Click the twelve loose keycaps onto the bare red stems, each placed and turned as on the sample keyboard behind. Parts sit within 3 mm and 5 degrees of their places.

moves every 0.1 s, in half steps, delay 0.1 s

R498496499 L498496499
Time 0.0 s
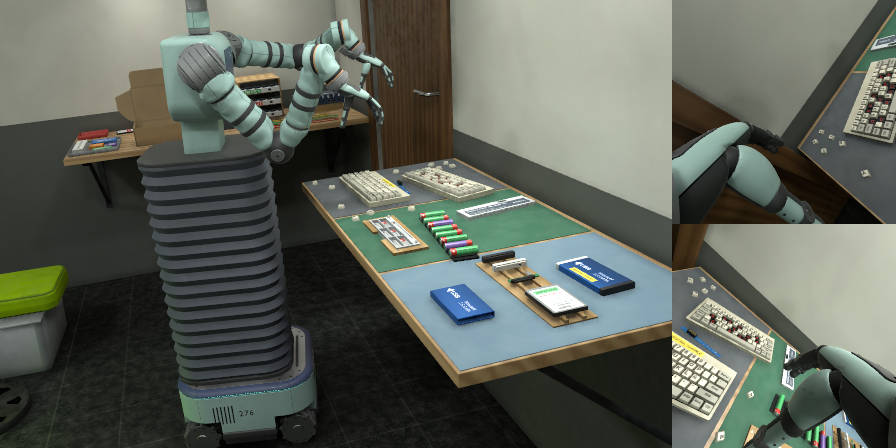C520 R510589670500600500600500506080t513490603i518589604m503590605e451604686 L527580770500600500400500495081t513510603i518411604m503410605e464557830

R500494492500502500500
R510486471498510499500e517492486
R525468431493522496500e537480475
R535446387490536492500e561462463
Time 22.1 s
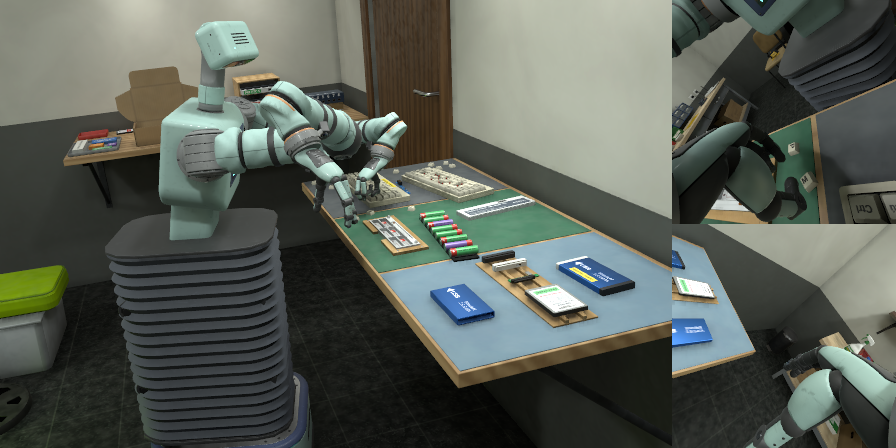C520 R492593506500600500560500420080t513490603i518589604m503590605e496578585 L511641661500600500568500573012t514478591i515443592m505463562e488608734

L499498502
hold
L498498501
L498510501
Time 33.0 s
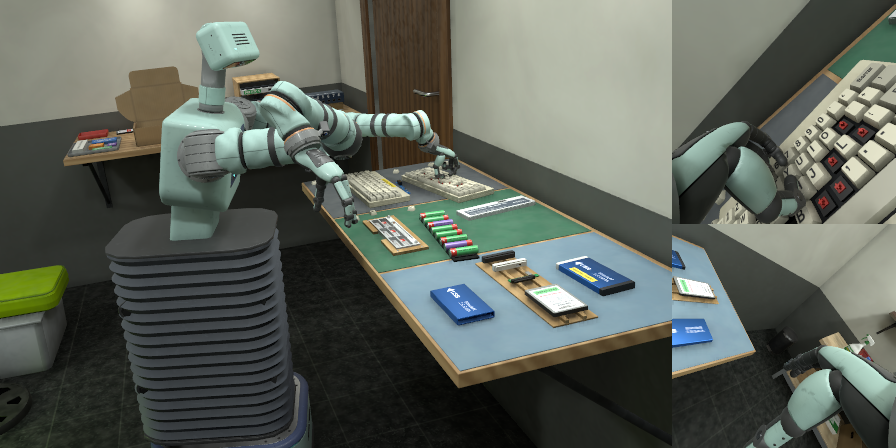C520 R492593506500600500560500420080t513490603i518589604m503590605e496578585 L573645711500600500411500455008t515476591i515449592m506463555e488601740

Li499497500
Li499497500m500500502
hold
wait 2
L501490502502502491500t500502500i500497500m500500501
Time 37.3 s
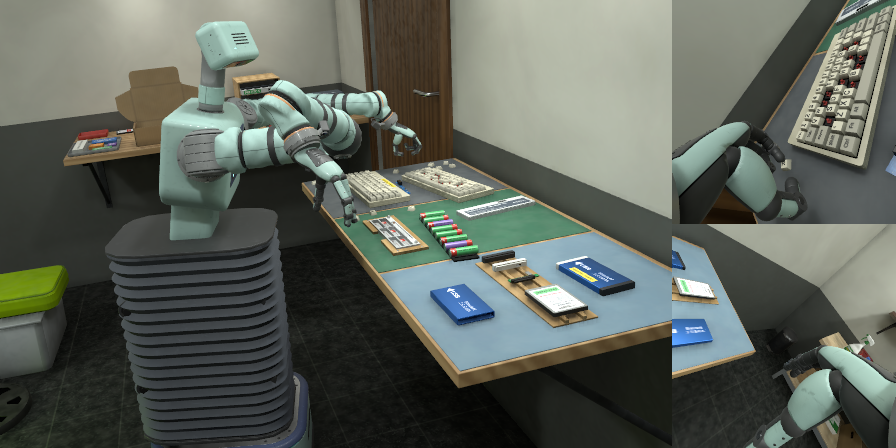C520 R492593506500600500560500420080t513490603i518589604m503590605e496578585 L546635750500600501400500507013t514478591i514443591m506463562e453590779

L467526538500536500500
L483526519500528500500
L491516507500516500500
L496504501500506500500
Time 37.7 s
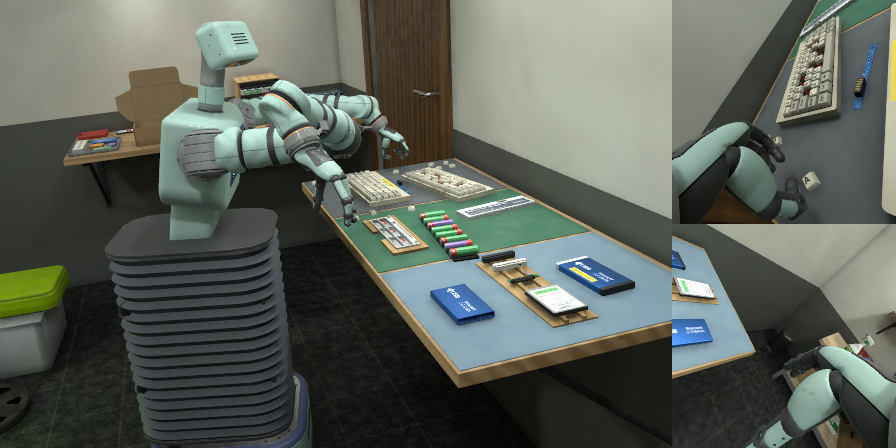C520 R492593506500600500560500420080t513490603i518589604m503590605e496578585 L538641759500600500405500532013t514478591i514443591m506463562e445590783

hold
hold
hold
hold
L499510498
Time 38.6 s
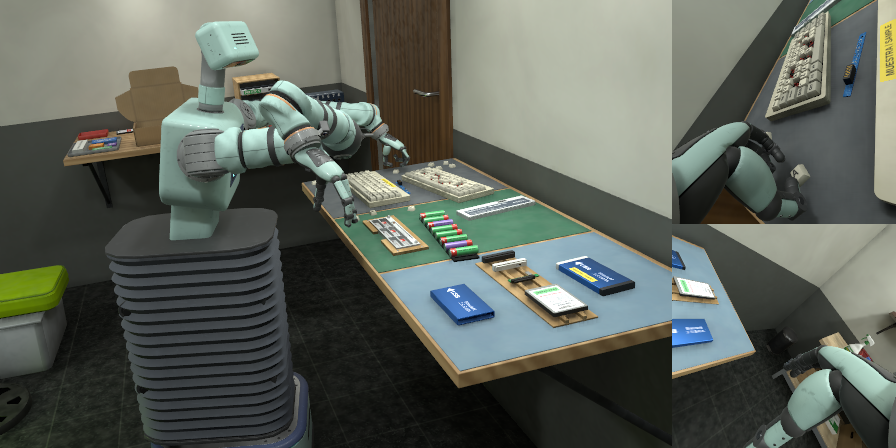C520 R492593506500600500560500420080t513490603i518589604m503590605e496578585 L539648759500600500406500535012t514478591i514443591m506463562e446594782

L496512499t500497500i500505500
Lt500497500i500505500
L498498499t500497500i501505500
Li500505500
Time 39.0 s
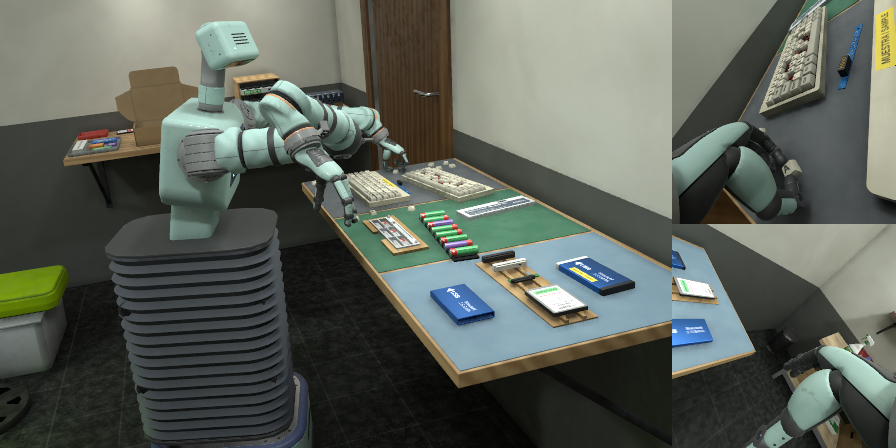C520 R492593506500600500560500420080t513490603i518589604m503590605e496578585 L539650759500600500406500535007t514475591i515448592m506463562e446595782

Lt500497500i500505500
Lt500501499i500501499
L498498499501502502500t501498498i501503497m500500498
Lm500500497
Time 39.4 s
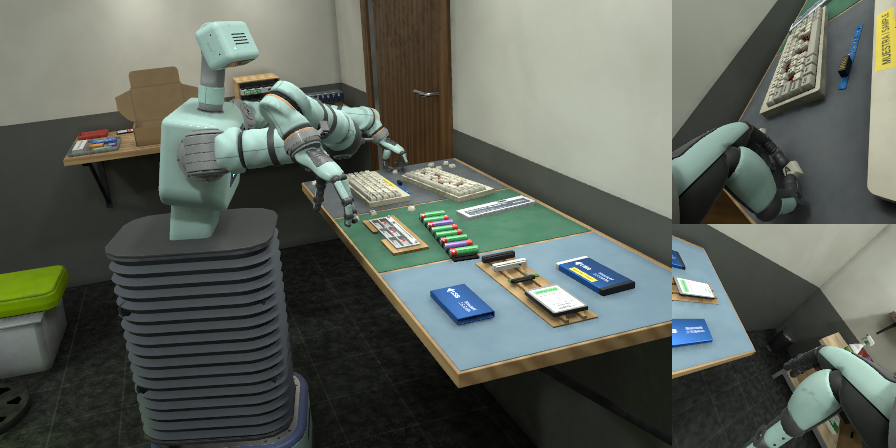C520 R492593506500600500560500420080t513490603i518589604m503590605e496578585 L539650759500600500406500535005t514475591i515451592m506463562e446595782

L498498501500500500500t501496499i501504499
Lt500496499m500500497
L498498499m500500497
L498496499
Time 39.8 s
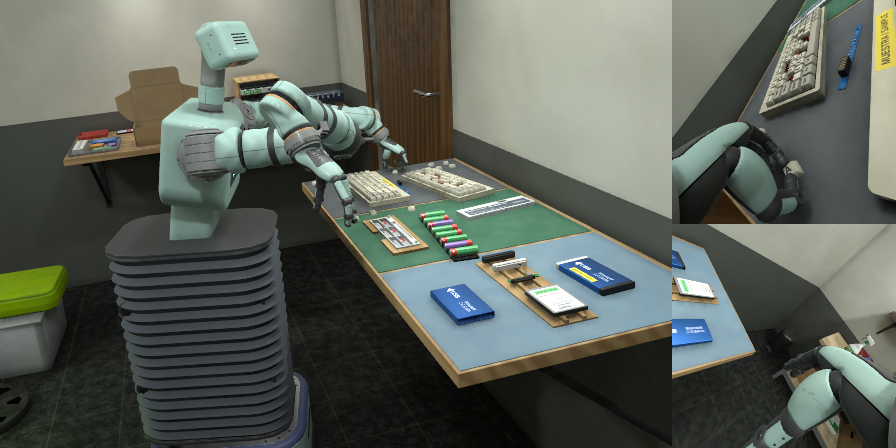C520 R492593506500600500560500420080t513490603i518589604m503590605e496578585 L539650759500600500406500535005t515475591i516451592m506463559e446595782

L498486499m500500497
L498474501
L498464501
L501456496500498500500
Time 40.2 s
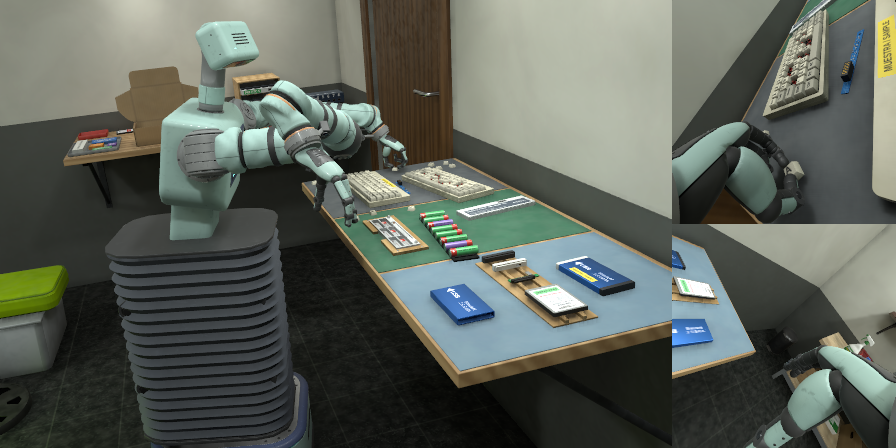C520 R492593506500600500560500420080t513490603i518589604m503590605e496578585 L539647759500600500406500535005t515475591i516451592m506463555e446594782

L511446478500484500500
L522442461500470500500
L536458442500458500500
L546480427500448500500
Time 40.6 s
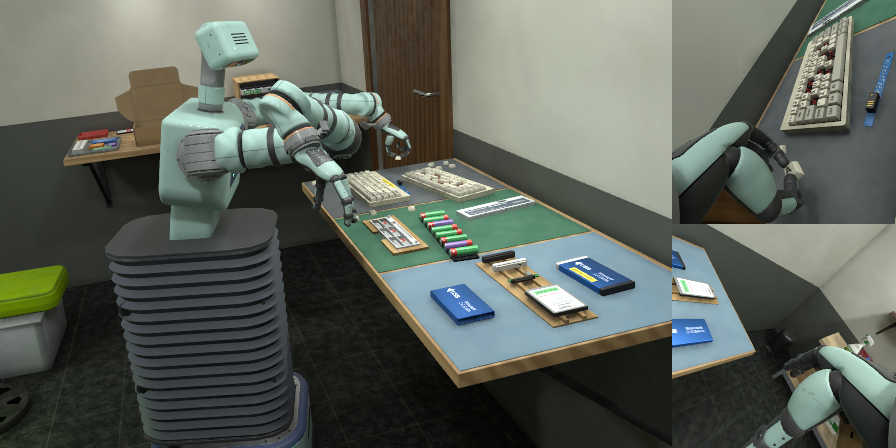C520 R492593506500600500560500420080t513490603i518589604m503590605e496578585 L542636754499600500402499520005t515475591i516451592m506463555e449590782

L550492420500444500500
L551500422501444498500
L545512430501448498500
L536522442499454498500
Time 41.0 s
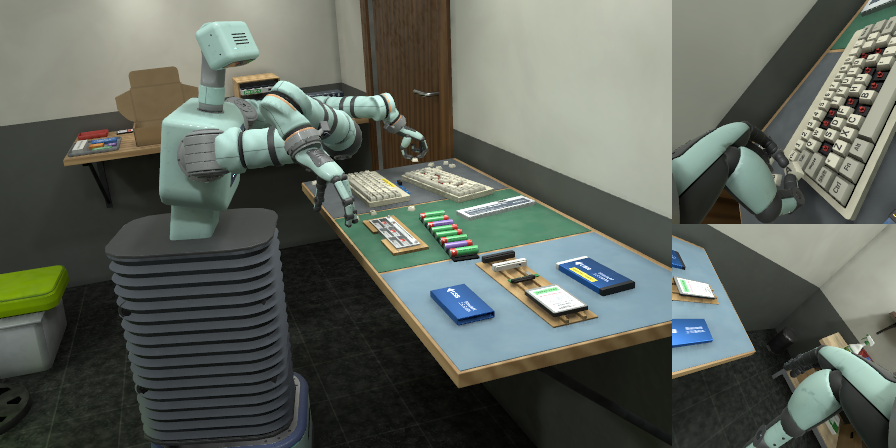C520 R492593506500600500560500420080t513490603i518589604m503590605e496578585 L554636737499600500402499479005t515475591i516451592m506463555e464593772

L521528463499462498500
L507526481499472498500
L500514494500486500500
hold
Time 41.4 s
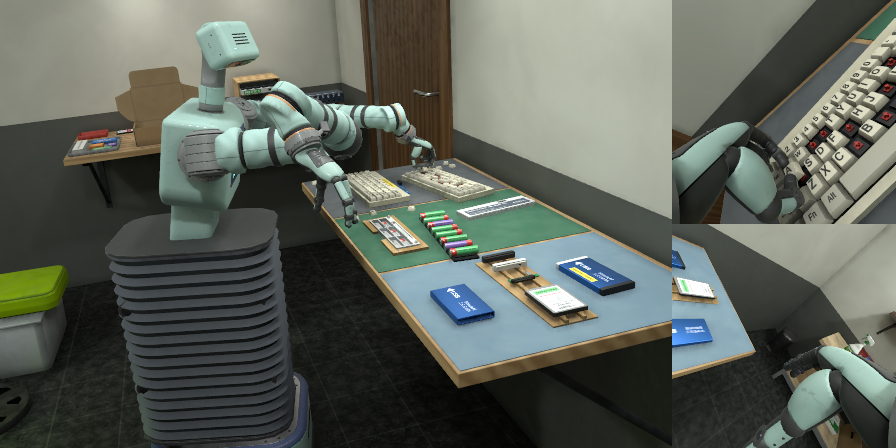C520 R492593506500600500560500420080t513490603i518589604m503590605e496578585 L558642730500600500410500456005t515475591i516451592m506463555e474598762

hold
hold
L498502499
L498508499
L498508501
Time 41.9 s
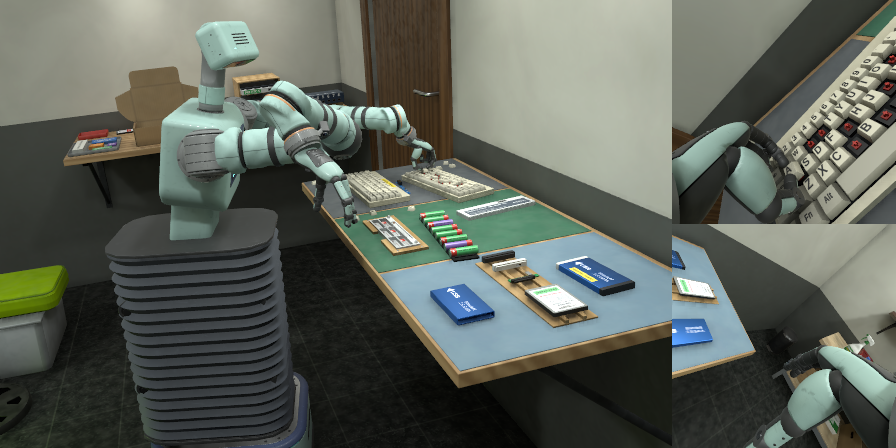C520 R492593506500600500560500420080t513490603i518589604m503590605e496578585 L558643730500600500411500455005t515475591i516451592m506463555e475598762

L498506501t500497499i500502499
Lt500499500i500501500
L496500499t500501500i500499500
Lt500502500i500498500
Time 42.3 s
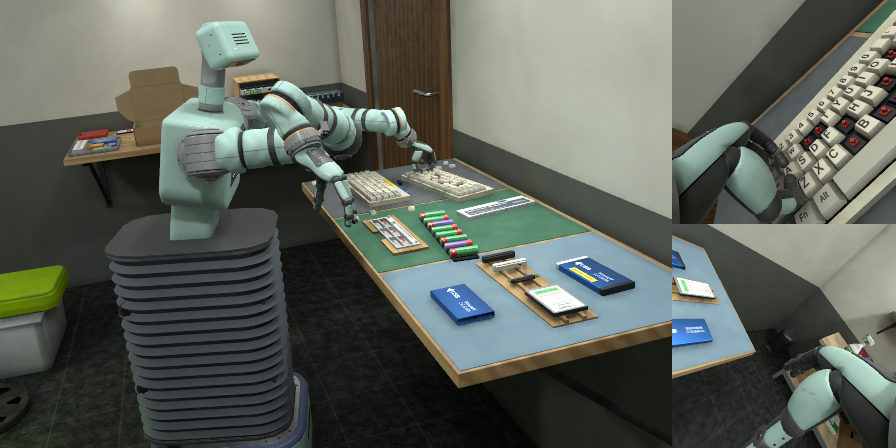C520 R492593506500600500560500420080t513490603i518589604m503590605e496578585 L558645730500600500411500455005t515475591i516452592m506463555e475599762

L498498501500498500500t500503500i500497500
Lt500503500i500496500
hold
Lt500499500i500497501
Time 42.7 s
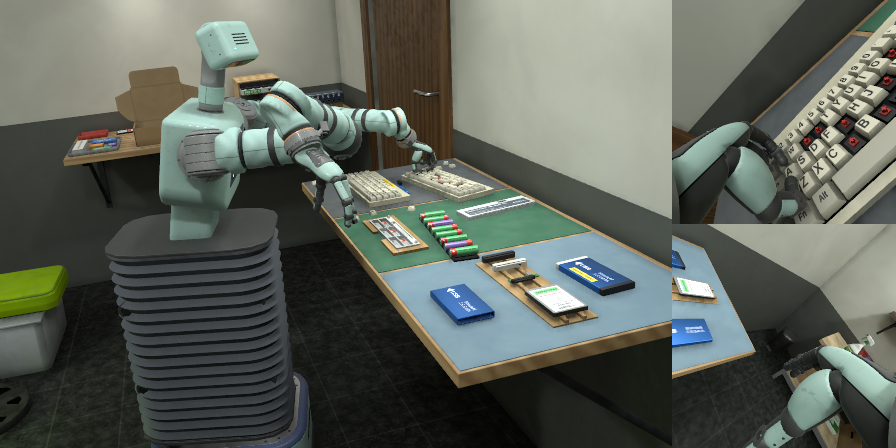C520 R492593506500600500560500420080t513490603i518589604m503590605e496578585 L558645730500600500411500454010t515478591i516448592m506463555e475599761

Lt500499500i499497501
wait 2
L496498501500496500500
L496500499499492498500t500497500i500502500m500500507
Lt500495500i500505500
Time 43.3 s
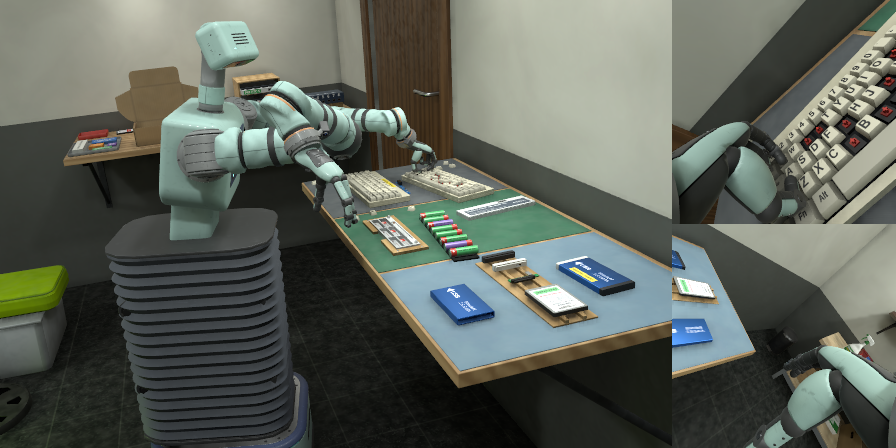C520 R492593506500600500560500420080t513490603i518589604m503590605e496578585 L558645730500600500412500453009t515476591i515446592m506463555e475599761

hold
L498498501t500496500i500505500
Lt500502500i500501500
Lt500501499i500501499
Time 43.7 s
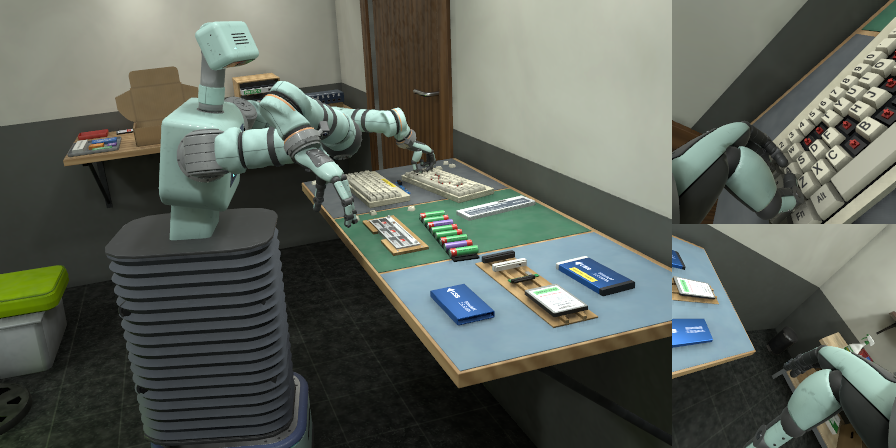C520 R492593506500600500560500420080t513490603i518589604m503590605e496578585 L558645729500600500413500451004t515473591i515451592m506463562e475599761

Lm500500498
Lt500499499i500502499
Li500502500
Lt500499500i500500501
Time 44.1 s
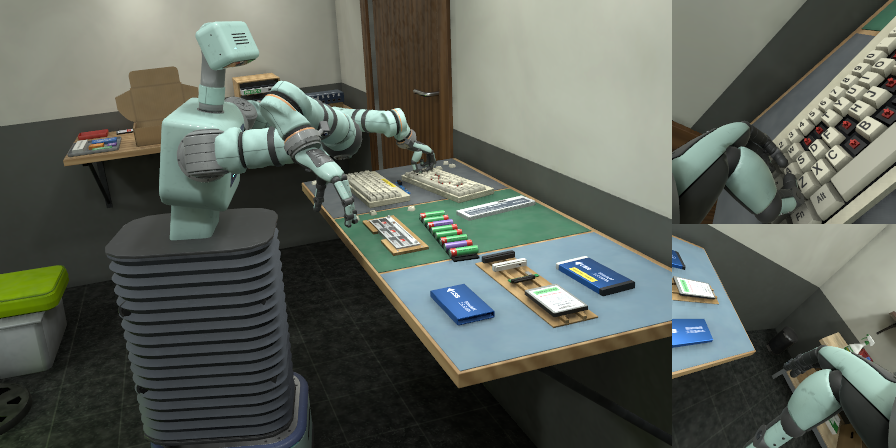C520 R492593506500600500560500420080t513490603i518589604m503590605e496578585 L558645730500600500413500451004t514474590i515451591m506463560e475599761

Lt500501500i499496500m499500501
Lt500502500i499494500m499500502
Li499494500
Li499495500
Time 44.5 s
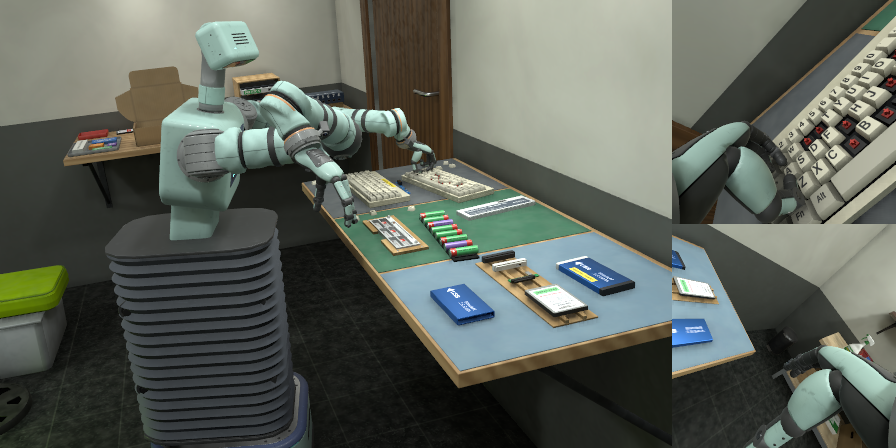C520 R492593506500600500560500420080t513490603i518589604m503590605e496578585 L558645729500600500413500451007t515475590i515448591m505463561e475599761

Li499496501m500500501
hold
hold
L501490502504500493500t500502500i500496501
L505484503508500485500
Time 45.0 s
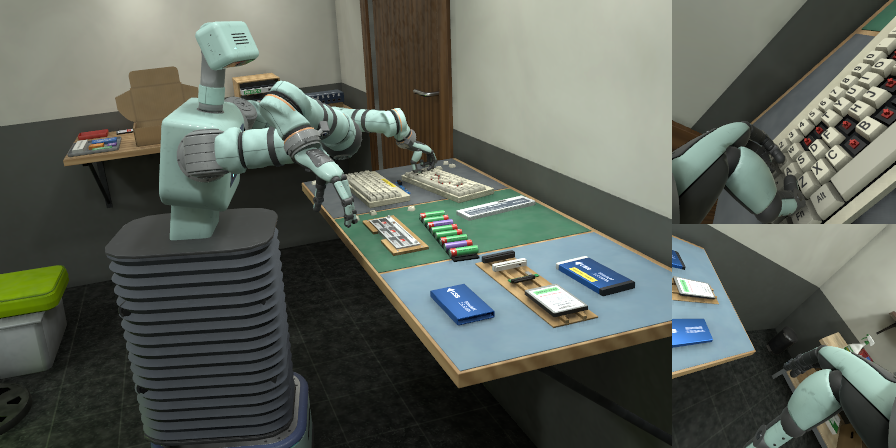C520 R492593506500600500560500420080t513490603i518589604m503590605e496578585 L558645730501600500413501451010t514476590i514444592m505463562e475599761

L512488505510500483500i500499500
L519496507510500483500i500501499
L514500505
L505504503
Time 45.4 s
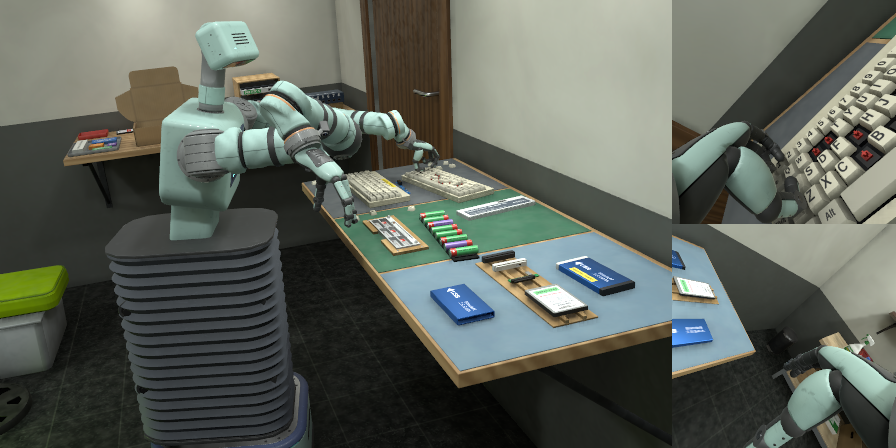C520 R492593506500600500560500420080t513490603i518589604m503590605e496578585 L562643731512599507413514452013t514478590i514442592m505463563e475600761

L500512500501500498500i500501500
L498520501
L496530501
L499536502
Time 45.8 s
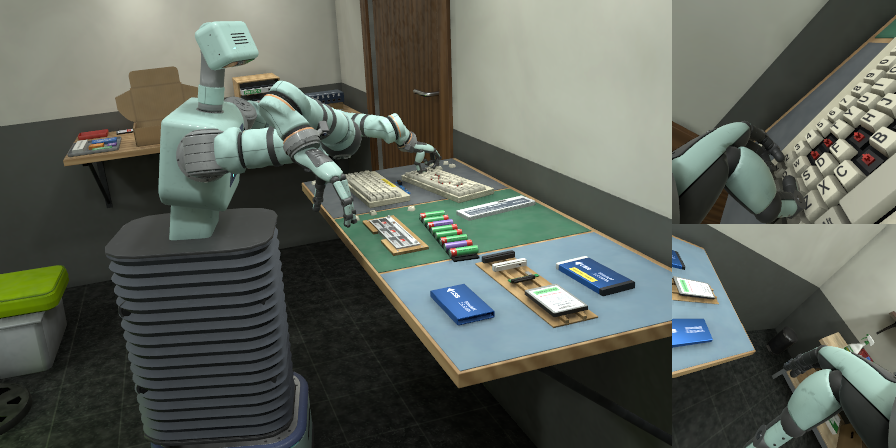C520 R491593506500600500560500420080t513490603i518589604m503590605e496578585 L562645731514599508414516452010t514476588i514443591m505463562e475602761

L501536504t501504504
Lt501505505
Lt502507506
Lt502507507
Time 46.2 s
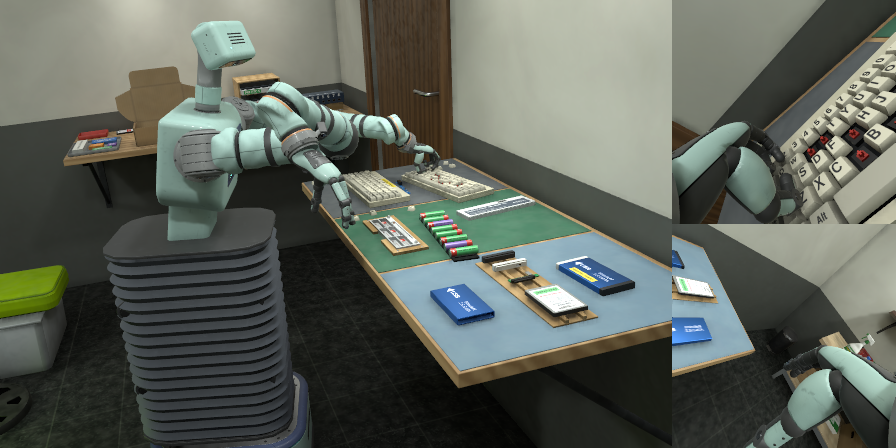C520 R491594505500600500560500420080t513490603i518589604m503590605e496578586 L562645730513599507414515452009t513474586i514443591m505463562e475602760

Lt502508507
L502536506t502508507
L502538506t503509507
Lt503510507
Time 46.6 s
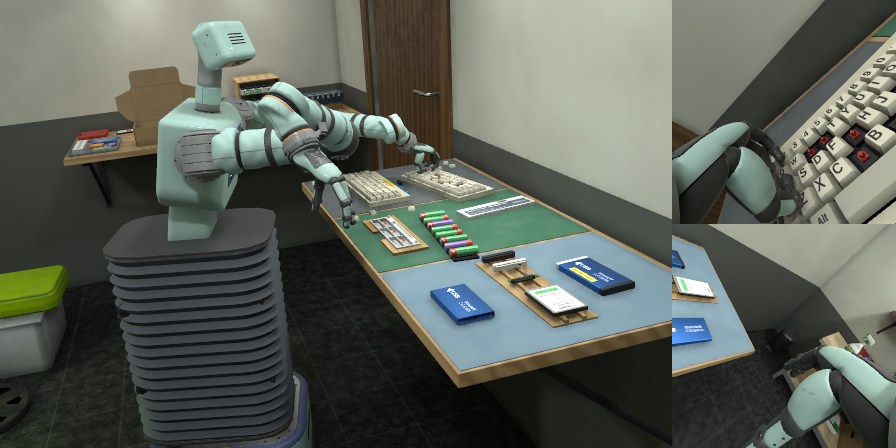C520 R491594505500600500560500420080t513490603i518589604m503590605e496578586 L562645730513599507414515452009t513475587i514443591m505463562e475602760

Lt503511508
hold
Lt504512508
L501536504t504513508
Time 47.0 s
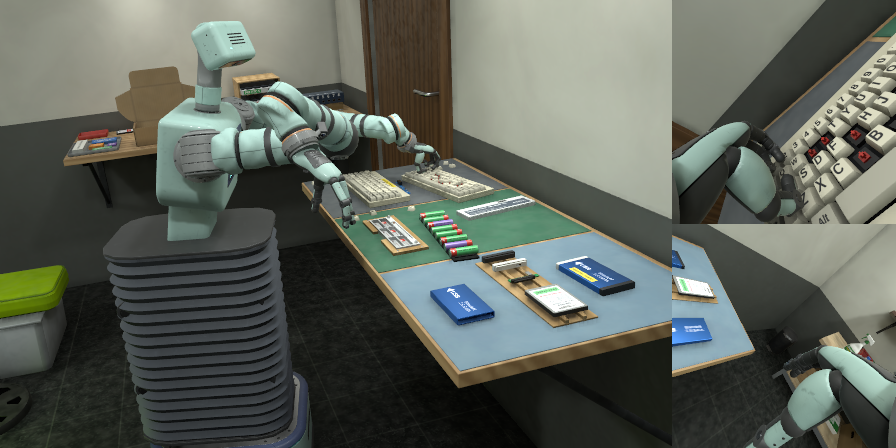C520 R491593505500600500560500420080t513490603i518589604m503590605e496578586 L562645731513599507414515452009t513475588i514443591m505463562e475602760

L501516504t504514508
L501492504500500500500e501488502
L503464503496500509500t504514507
L498442501490500517500t503512505
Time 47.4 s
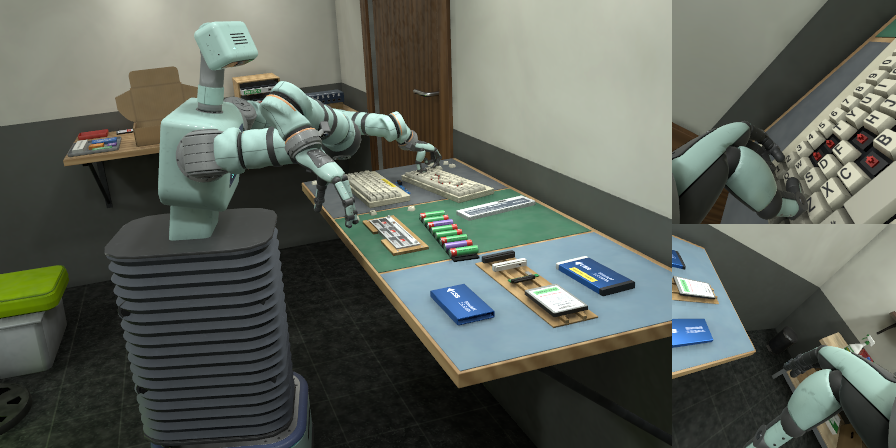C520 R492593506500600500560500420080t513490603i518589604m503590605e496578586 L563643731511599506413512452016t516482594i514443591m505463562e475601760

L494438500490500515500t499498499
L494452500494500510500t497491495
L498476501497500505500
Lt498493496
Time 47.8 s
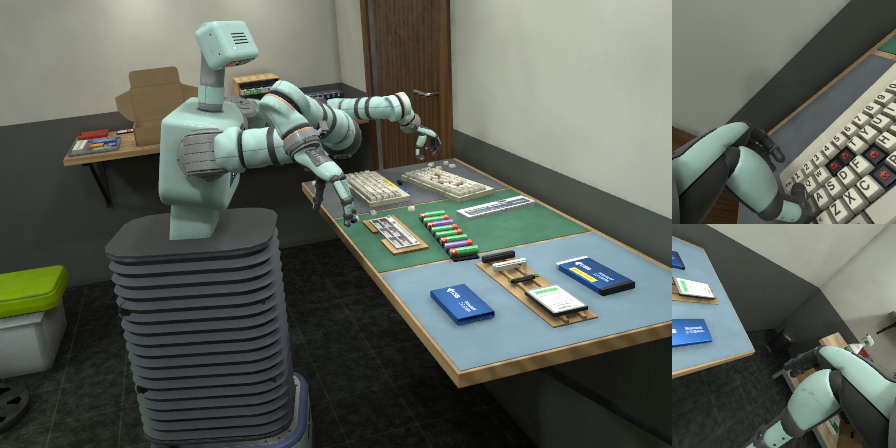C520 R491593506500600500560500420080t513490603i518589604m503590605e496577585 L562633731501600500413501452017t515483593i514443591m505463562e477594760

hold
hold
B501500499
B505499490
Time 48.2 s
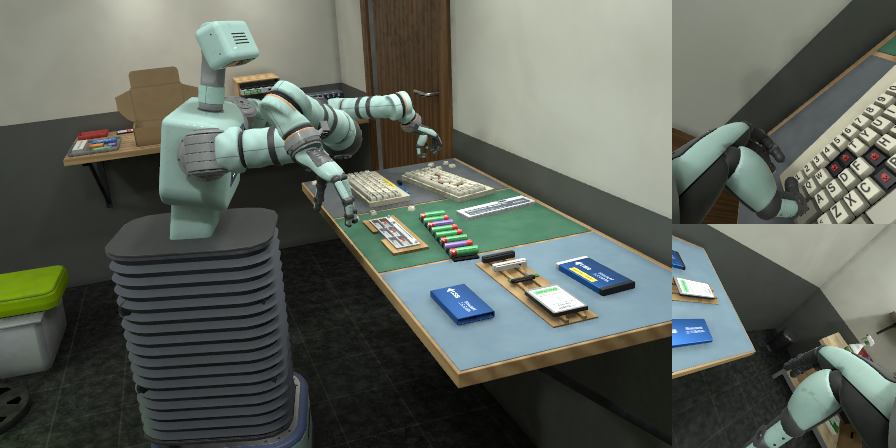C520 R492593506500600500560500420080t513490603i518589604m503590605e496578585 L563633731500600500413500452012t514478591i514443591m505463562e478594759

B512497473
B520496457
B525495446
B527494441
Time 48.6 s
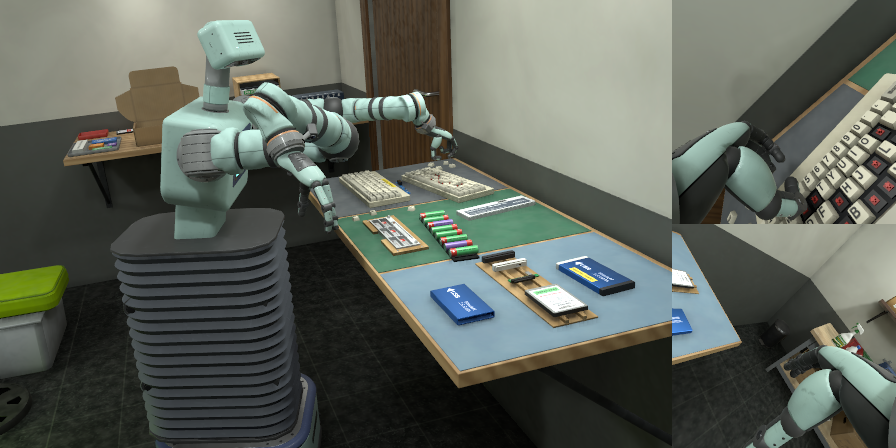C520 R483593497500600500553500415080t513490603i518589604m503590605e495578577 L575633714500600500408500460012t514478590i514443591m505463562e490594752

B526494443
B522495453
B515496468
hold
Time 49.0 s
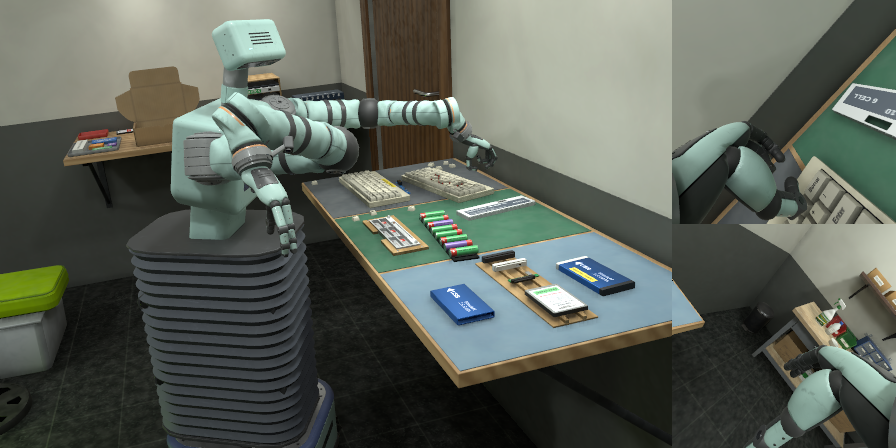C520 R469594481500600500539500408080t513490603i518589604m503590605e492577559 L594633681500600500403500475012t514478590i514443591m505463562e516594732

hold
hold
hold
hold
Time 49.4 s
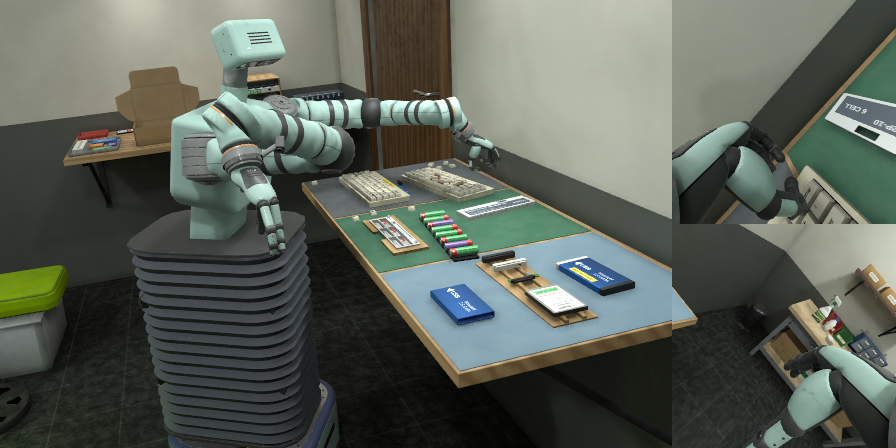C520 R466593481501600500537500407080t513490603i518589604m503590605e491577556 L594632680501600500403501476012t514478590i514443591m505463562e519594729

hold
hold
hold
hold
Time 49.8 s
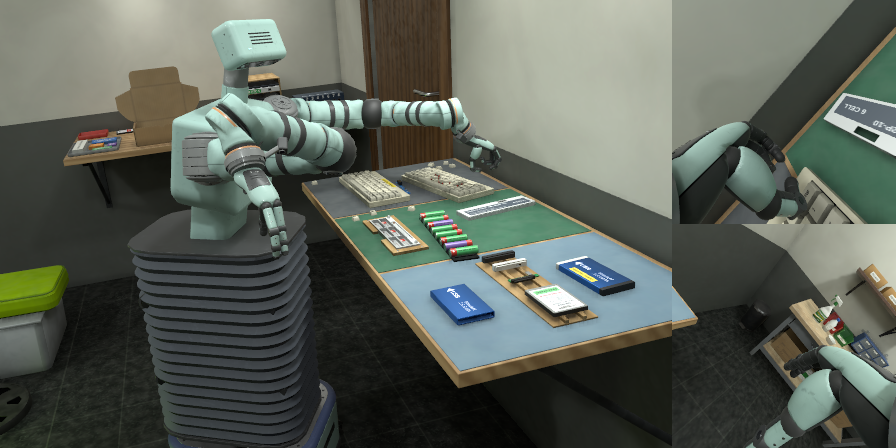C520 R467593480500600500537500407080t513490603i518589604m503590605e491578556 L595633679500600500403500476012t514478590i514443591m505463562e520594729

hold
E502500
E515500
E539500
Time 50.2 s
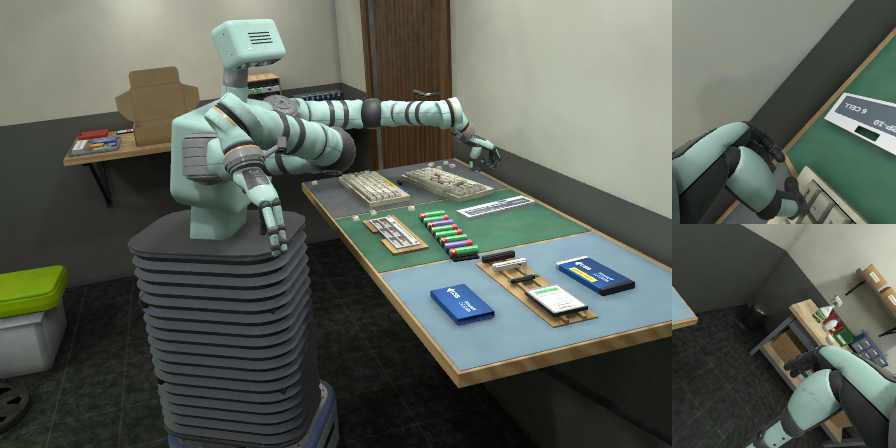C520 R467593481500600500537500407080t513490603i518589604m503590605e491578556 L594633679500600500403500476012t514478590i514443591m505463562e520594729

E571500
E602500
E627500
E645500
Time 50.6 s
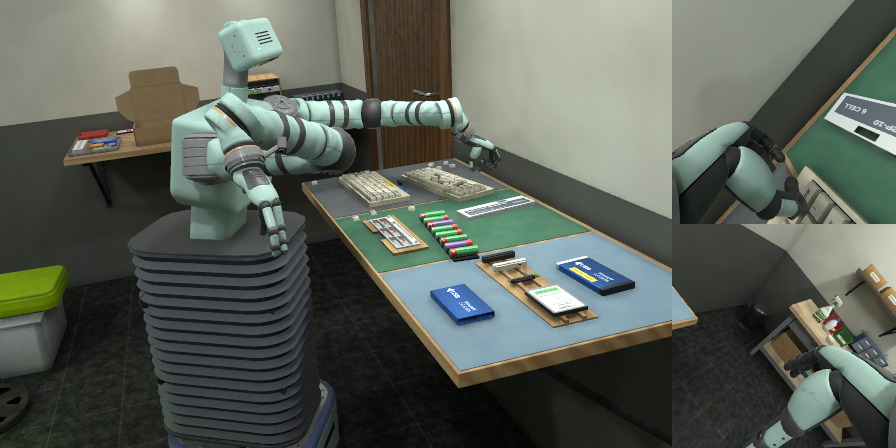C520 R467593481500600500538500407080t513490603i518589604m503590605e491578556 L594633679500600500403500476012t514478590i514443591m505463562e520594729

E654500
E652500
E640500
E618500
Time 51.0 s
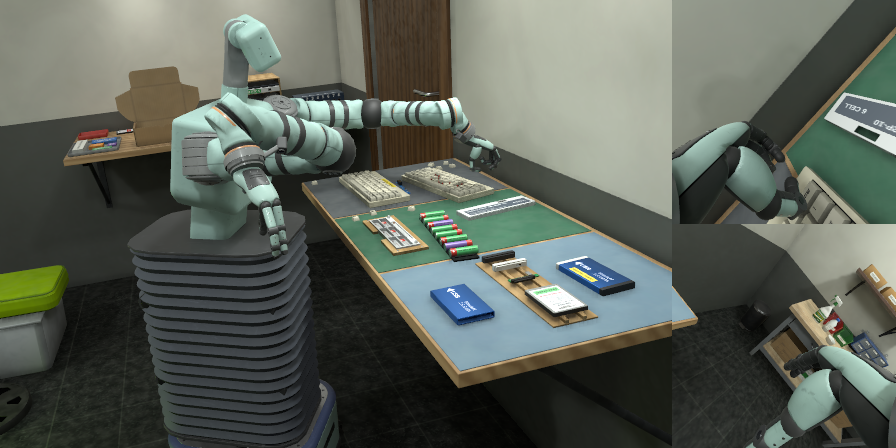C520 R467593481500600500538500407080t513490603i518589604m503590605e491578556 L594633679500600500403500476012t514478590i514443591m505463562e520594729

L497496501 E589500
E555500
hold
hold
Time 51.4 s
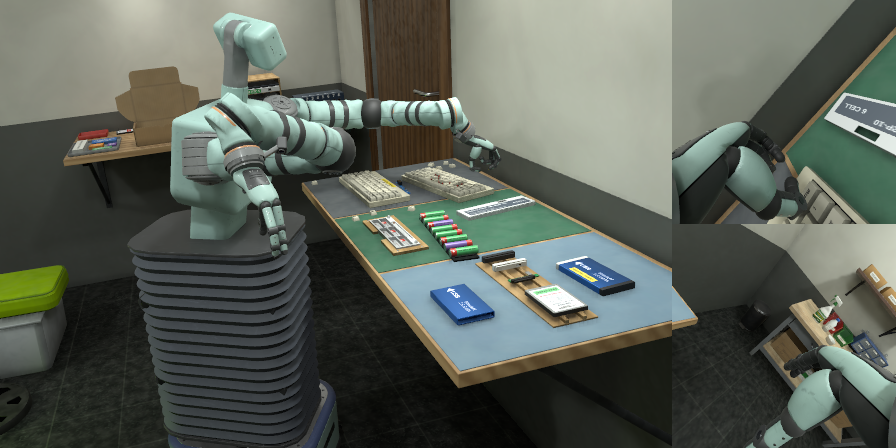C520 R467593481500600500538500407080t513490603i518589604m503590605e491578556 L594633679500600500403500476012t514478590i514443591m505463562e520594729

hold
hold
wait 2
L493496534500494500500
L488498570500486500500
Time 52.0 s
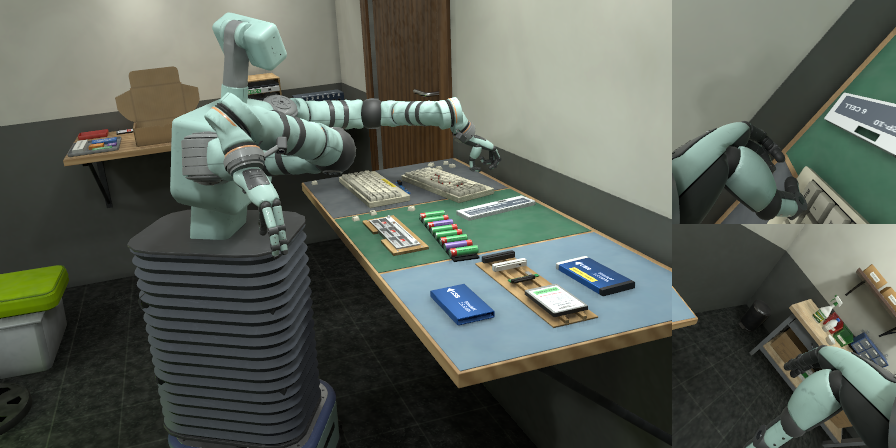C520 R467593481500600500538500407080t513490603i518589604m503590605e491578556 L594633679500600500403500476012t514478590i514443591m505463562e520594729

L484498593500478500500
L482498605500472500500
L482500608500468500500
L482500608500466500500
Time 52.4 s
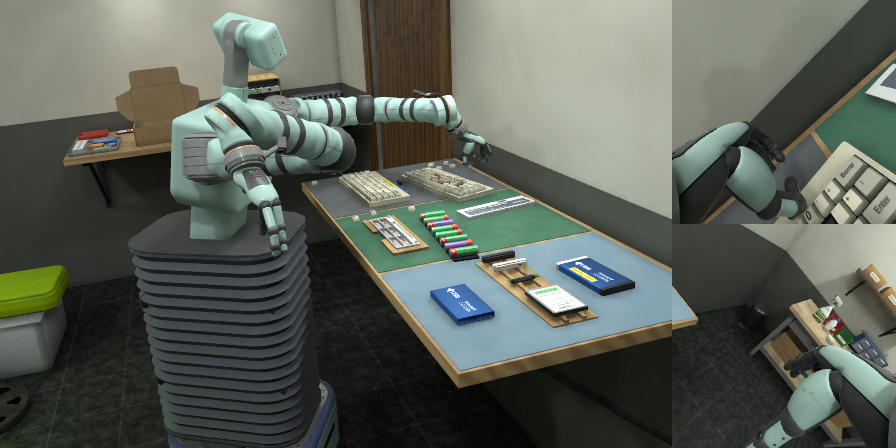C520 R467593481500600500538500407080t513490603i518589604m503590605e491578556 L592633698500600500408500461012t514478590i514443591m505463562e514592740

L482500608500464500500
L482502608500462500500
L482500608501460501500
L482500608501460501500
